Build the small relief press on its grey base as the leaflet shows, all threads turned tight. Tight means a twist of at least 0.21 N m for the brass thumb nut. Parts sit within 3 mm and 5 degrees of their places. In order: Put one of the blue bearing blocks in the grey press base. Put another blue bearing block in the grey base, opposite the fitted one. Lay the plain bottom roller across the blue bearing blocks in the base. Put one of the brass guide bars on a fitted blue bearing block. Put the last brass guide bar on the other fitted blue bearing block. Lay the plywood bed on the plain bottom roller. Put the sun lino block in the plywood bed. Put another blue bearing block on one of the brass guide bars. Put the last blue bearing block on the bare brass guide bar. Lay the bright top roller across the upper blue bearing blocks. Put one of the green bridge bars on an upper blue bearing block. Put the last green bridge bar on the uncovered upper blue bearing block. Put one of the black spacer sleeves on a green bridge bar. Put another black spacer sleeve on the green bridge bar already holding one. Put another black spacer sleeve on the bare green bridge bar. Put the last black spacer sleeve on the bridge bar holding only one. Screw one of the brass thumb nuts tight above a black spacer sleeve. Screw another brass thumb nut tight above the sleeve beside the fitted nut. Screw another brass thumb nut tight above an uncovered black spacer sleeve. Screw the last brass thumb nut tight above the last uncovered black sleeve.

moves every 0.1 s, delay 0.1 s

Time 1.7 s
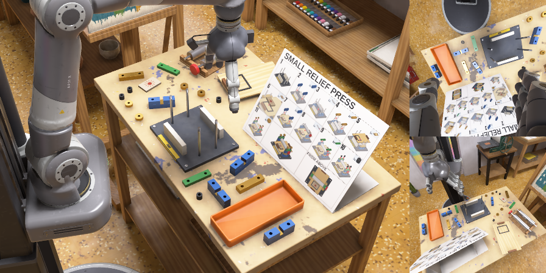C544 R515736542500600500481500598152t500408676i530590678m500590678r470590678e431647493

hold
Ri500503499r500503499
Ri500513494r500513494
Ri500520490r500520490
Ri500528482r500528482
Ri500522485r500522485
Ri500515489r500515489
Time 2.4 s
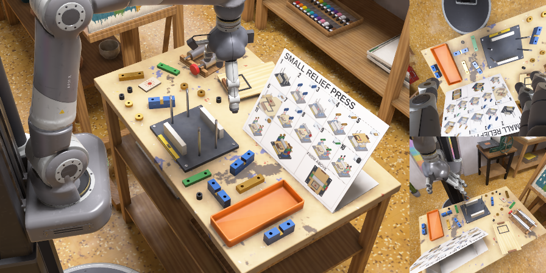C544 R515736542500600500481500598152t500407676i530617663m500590678r470617663e431647493

Ri500508494r500508494
hold
Rt500501500m500499500
R501507500500504500500t500509500m500491500
R504517501500510500500t500512500m500488500
R505523501500520501500t500511500m500489500
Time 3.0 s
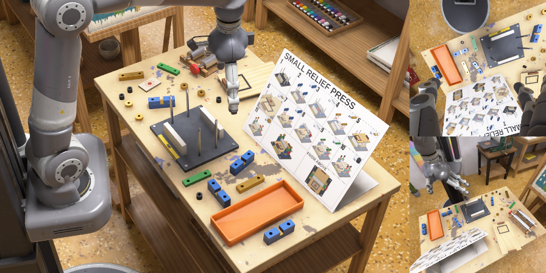C544 R516739542500600500489500599144t500415677i530625657m500582679r470625657e432647494

R505524501500532501500t500509499m500490499
R505522501500539501500t500508499m500489499
R504520501501541501500t500507500m500489500
R504520500501541501500t500507500m500488500
R504520500502541501500t500507500m500495500
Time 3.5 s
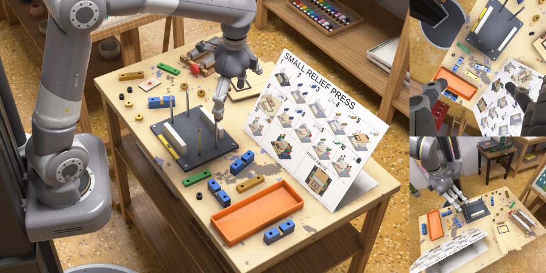C544 R518752542497600501558501581116t500426676i530625657m500566678r470625657e438649498

R504520500502541500500t500508500m500495500
R504519501501541500500t500508500
R504519501501542500500t500499500i500499501m500494500r500499501
R504520501502542500500t500509501i500496503m500478499r500496503
R504520500502541500500t500503500i500499500m500499500r500499500
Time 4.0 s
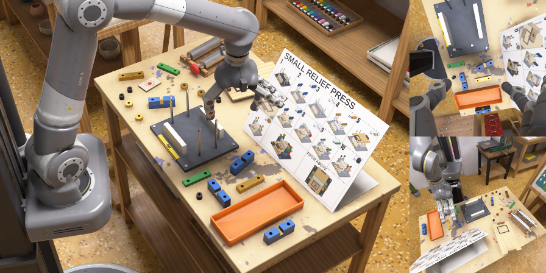C544 R521763543499600505599500513100t500433677i530624658m500556678r470624658e441650502

R503519500502541499500t500504499i500501499m500505500r500501499
R503520501502542499500t500501499
R503520501502542499500e500503513
R504520501501541499500
R504520501501541498500
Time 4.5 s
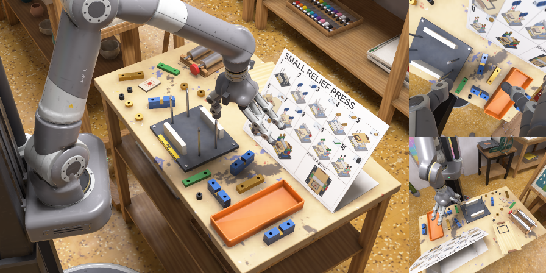C544 R523774543505600506577500436100t500437676i530625657m500560678r470625657e442652508

R504519501501541498500
R503519501501542498500
R504520502501542498500
R503520502500541498500
R504520501500541498500
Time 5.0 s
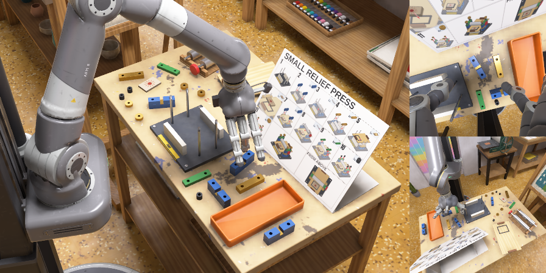C544 R525786544511599501506500400100t500437676i530625657m500560678r470625657e443657520

R504520501500541498500
R505521501499540498500
R505522502499539498500
R505523502499531499500
R505522501500519499500
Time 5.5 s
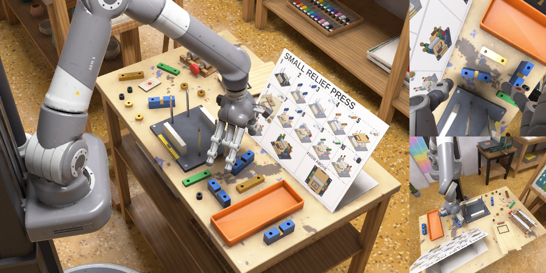C544 R528798545510599491437499422100t500437676i530625657m500560678r470625657e444668537

R503516500500510499500
R501506500
hold
hold
R500501499
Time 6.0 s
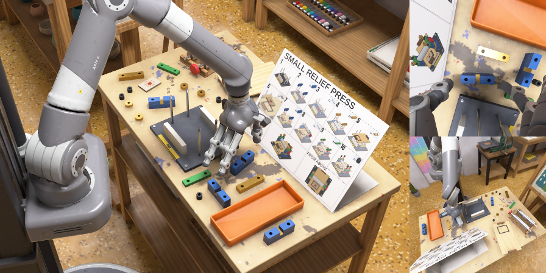C544 R529802545510599490431500428100t500437676i530625657m500560678r470625657e446671540

R499508500
R499514500
R500519500
R500520500
R500516500
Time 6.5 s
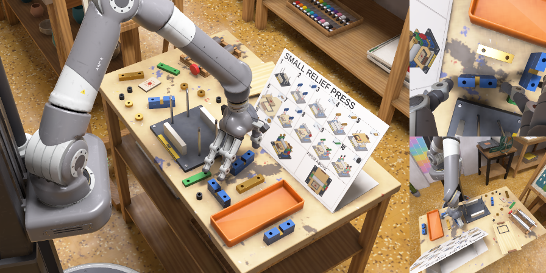C544 R529810545510599490431500428100t500437676i530625657m500560678r470625657e449675543

R499510499t500507500m500496500
R500505499t500513500m500488500
R500502500m500488500
Rt500502500i500499501m500496500r500499501
Rt500505500i500494505m500490500r500494505
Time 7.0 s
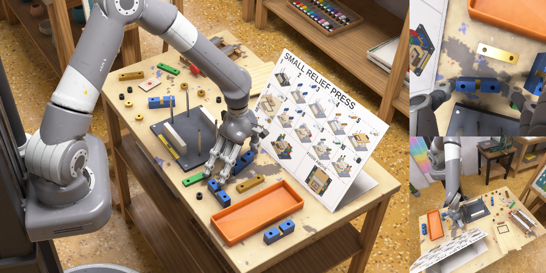C544 R529813545510599490431500428087t500444676i530625657m500554678r470625657e450676544

Rt500512499i500493506m500480498r500493506
Rt500514499i500493506m500478498r500493506
R500498500t500519498i500492506m500475496r500492506
R500489500i500492506m500474496r500492506
R499477500i500492506r500492506
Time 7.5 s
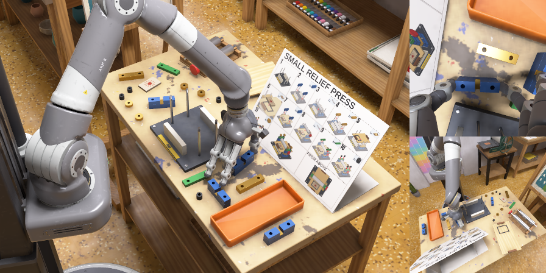C544 R528811545510599490431500428084t500445676i530614666m500553678r470614666e449675543

R497464501500501501500i500492505r500492505
R494454503500503501500i500492505r500492505
R488450506500506500500
R480452509500509500500i500493504r500493504
R471458513499510501500
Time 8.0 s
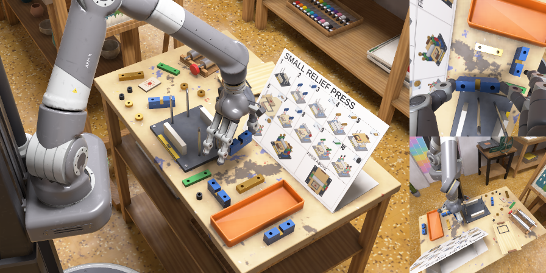C544 R523787547510599490425501434084t500445676i530604672m500553678r470604672e436664536

R465465517499510501500
R461474519499509500500i500497501r500497501
R462482518499508500500
R472496514499505501500i500497501r500497501
R484507508500503501500i500496501r500496501
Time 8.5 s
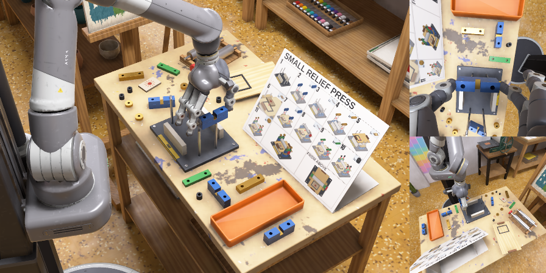C544 R505775556508599489416501446084t500445676i530598675m500553678r470598675e421658531

R493507504
R497502501
hold
hold
hold
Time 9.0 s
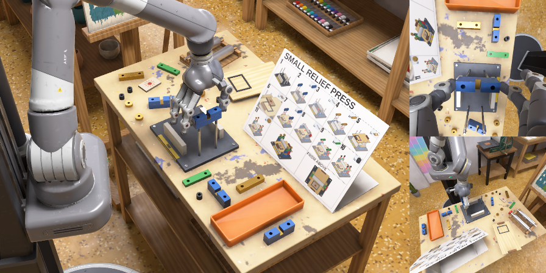C544 R502777558507599489415500447084t500446676i530594676m500553678r470594676e419658532

R501501500499500501500
R502502500
R501504500
R500504499
R500505499
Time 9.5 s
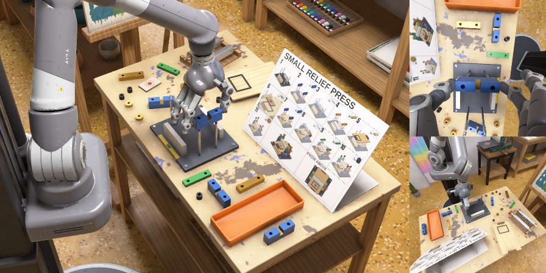C544 R502779557506599488415499447084t500446676i530594676m500553678r470594676e420659533

R500505500
R500505500
R500505500
R500505500
R500505500
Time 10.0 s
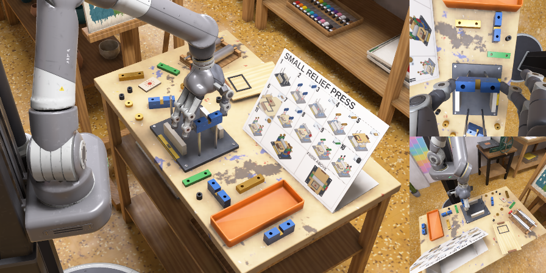C544 R503782558506599488415499447084t500446676i530594676m500553678r470594676e421661535

R500505500
hold
R500500499
hold
hold
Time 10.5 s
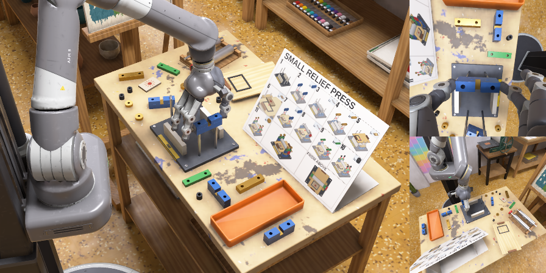C544 R502784557506599488415499447084t500446676i530594676m500553678r470594676e421661536

R500508500
R500517500
R500523500
R500527500
R500529500
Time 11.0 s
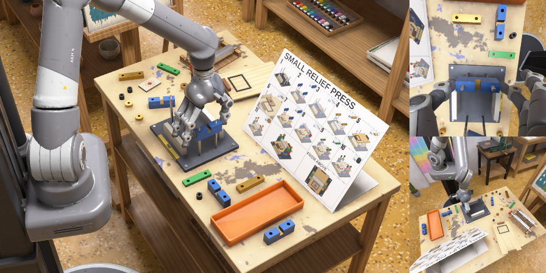C544 R502794557506599487415499447084t500446676i530594676m500553678r470594676e424665541

R500528500
R499527500
R499524499
R500518499
R500512500
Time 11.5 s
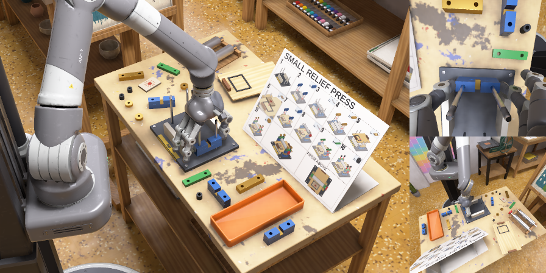C544 R502808557506599487415499447084t500446676i530594676m500553678r470594676e428672548

R500505500
R500501500
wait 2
R500500500t500509500m500487499
R500501500t500499500m500499500
Rt500499500m500501500
R500498500t500497500m500502500
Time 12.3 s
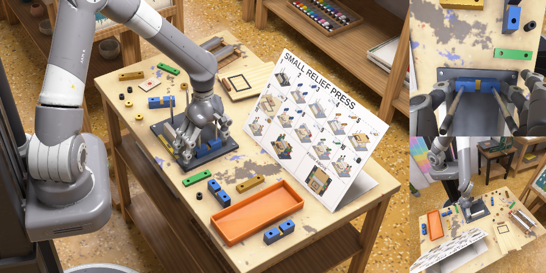C544 R502810558506599488415499447087t500444676i530594676m500554678r470594676e429673549

R500486500t500497501m500503500
R500472500t500496501i500502499m500503500r500502499
R500456499i500504498m500504500r500504498
R500447498500499500500t500495500i500514493m500508500r500516491
R501447493500493500500t500495499i500522488r500520489
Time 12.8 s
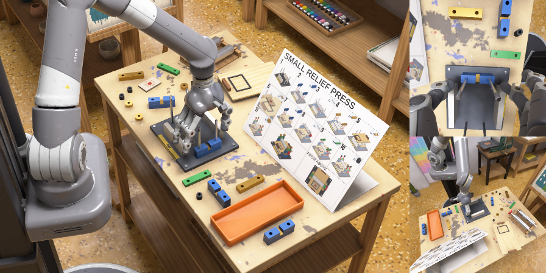C544 R502791557507599488416500446097t500440677i530599674m500560678r470599673e423664540

R503454487500485500500t500491499i500526483m500495500r500526483
R504470482500476501500t500499499m500488500
R505485480500469501500r500510492
R505496480500465501500i500503497m500488500
R505501480500465502500t500506500m500488500
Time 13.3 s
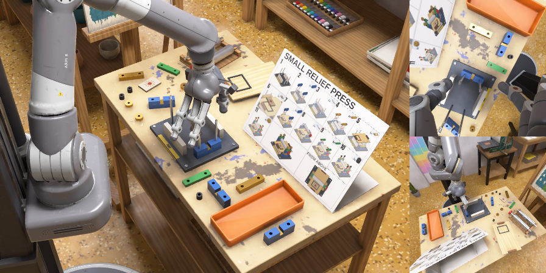C544 R505777548510599494451500413092t500436676i530623658m500551678r470625657e423652519

R505504480500466502500t500510500m500488500
R505506481500466501500t500512500m500488500
R504508482500466501500t500511500m500488500
R504509482500466502500t500510500m500488500
R504510482500465502500t500512500m500490500
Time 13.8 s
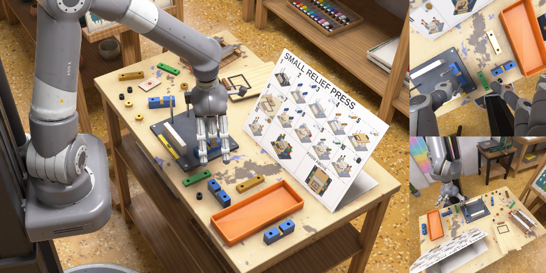C544 R507781538509600501517499401061t500449676i530622660m500533678r470625657e430650510

R504511483500465502500t500512500m500495500
R504511483500465501500t500512500m500496500
R504511484500466501500t500512500m500498500
R504511484499466501500t500512500
R504512484499465501500t500502499i500503497m500496499r500499501
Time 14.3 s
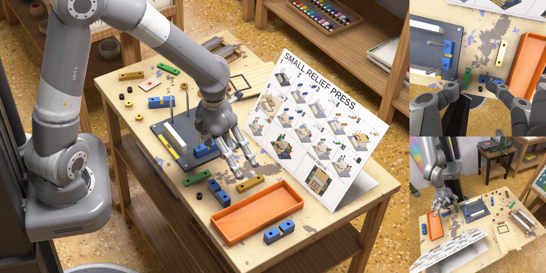C544 R509787529504600504575500434038t500465676i530621660m500526678r470625657e437650506

R504512484499465501500t500505499i500501499m500489497r500496504
R504512484498465501500t500502500i500503497m500499500r500499500
R504512484498465500500t500507499i500502498m500494498r500498502
R504512484499466500500t500502501i500504496m500506502r500502498
R504513485499466500500t500503500i500505496m500505501
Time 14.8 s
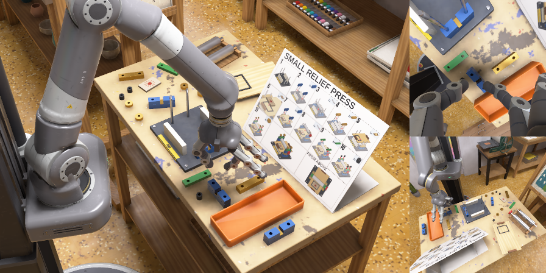C544 R511794521501600503600500490027t500470675i530620661m500520677r470623658e444652505

R504514485498466500500
R503515486498468500500t500501500r500503497
R503516486499471499500
R503517488499480499500
R502515492499490500500
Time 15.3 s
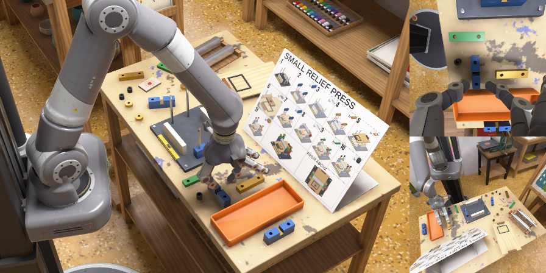C544 R513803512500600500586500551031t500472676i530625657m500526678r470622659e454656503

R501509497500496500500
R500503499
hold
hold
R500509500
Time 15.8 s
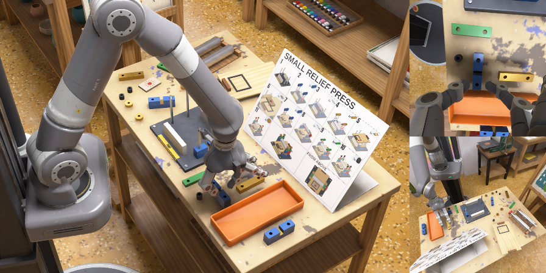C544 R513806511500600500584500554031t500472676i530625657m500526678r470622659e456657503

R499519500
R500520500
R500514500t500503500m500496500r500502498
R499507500t500511500m500489500
R500503500t500511500
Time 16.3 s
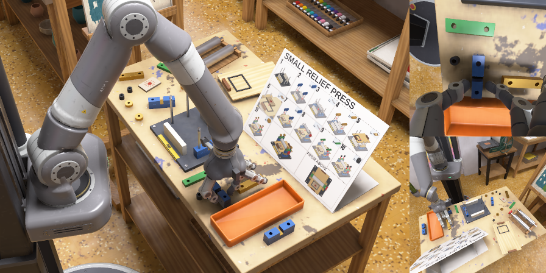C544 R513814511500600500584500554025t500474676i530625657m500522678r470622660e462660505

Rt500503500i500498501m500496499r500502498
Rt500504498i500495504m500493497r500499500
Rt500506497i500493506m500489495r500495504
Ri500492506r500493505
R500500500499499500500t500508498i500492506m500488496r500494504
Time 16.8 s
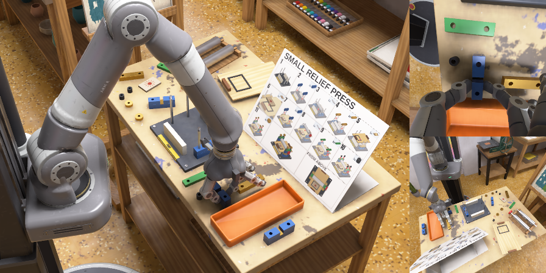C544 R513814511500600500584500554018t500478675i530618662m500519678r470613666e462661505

R500500503499495500500i500492506r500496503
R501500506500489500500t500507498i500492505
R502500508500484500500i500492505r500501499
R502500509500481500500i500492505
R501500508500483500500i500492505e500501501
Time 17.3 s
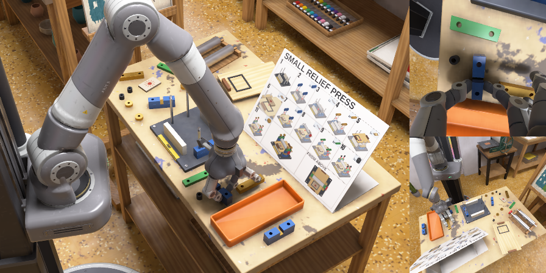C544 R514814514500600499569501572017t500478676i530606670m500519678r470607670e463661505

R501500506500488500500i500492505r500497502e500501502
R500500503501494500500i500492504r500495503
hold
R500500500r500498501
Ri500497501r500498501
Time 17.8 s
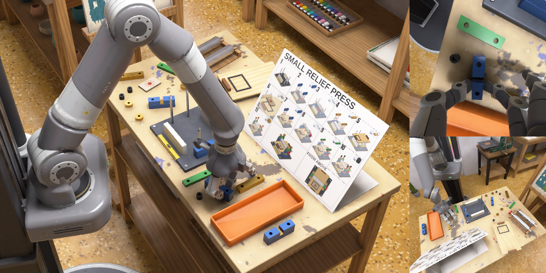C544 R514814516500600500561500579018t500478676i530596676m500519678r470602673e463661505

Rt500505498i500499501m500491497
Rt500502499i500501500m500497499r500499500
R500501500t500499500m500501500r500501500
Rt500498500m500502500
R500498500t500497500m500503500
R500486500t500496500m500504500
R500475500500498500500t500496500i500508496m500504500r500505496
R499472500500491500500t500489500i500516491m500512500r500513490
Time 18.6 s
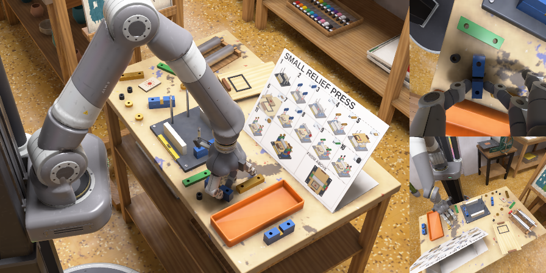C544 R514810516500600500560500580025t500474676i530597676m500523678r470604673e459658503

R499475501500484501500t500481500i500521487m500519500
R499480501500480502500t500475500i500518487m500525500r500513491
R499483500501478503500t500472500i500510492m500527500r500509493
R499483501501477503500t500478500i500505495m500521500r500515488
R499483501500476502500i500506494r500511491
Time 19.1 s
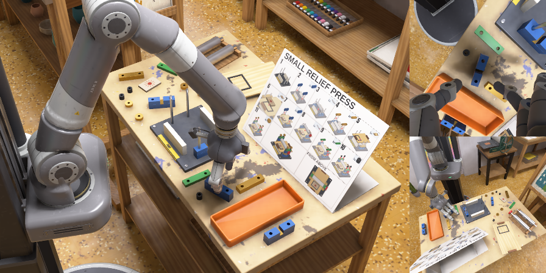C544 R513798517497600501529500596081t500448676i530617663m500552678r470614666e453654497

R499483501500477502500r500510491
R499483502500477503500r500505496
R499484501500477503500i500507494
R498484502499477502500r500503497
R498483502499477502500i500503497
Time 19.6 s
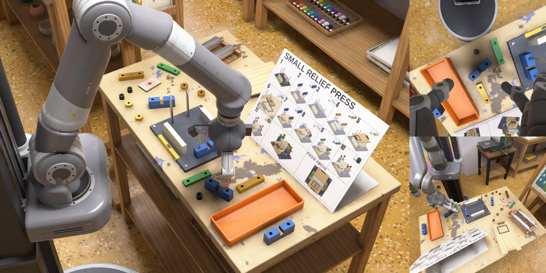C544 R513788517493600499483500599099t500438676i530620661m500560678r470624658e449652493

R497484502499477503500i500503497r500501499
R497490503499477503500i500503497
R496497503499477502500i500503497
R497506503499477502500i500503497
R498515502498477502500i500505496
